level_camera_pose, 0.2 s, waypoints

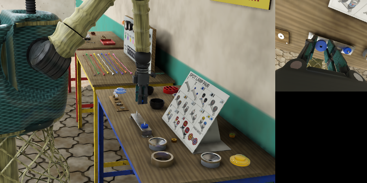R 39 627 1793, 0 100 0, 27 0 -96, 33. Base. Camera 751, 1 31 95, 100 -3 0
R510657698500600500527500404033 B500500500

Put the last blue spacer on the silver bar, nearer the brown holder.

R508663698499600501527501404030
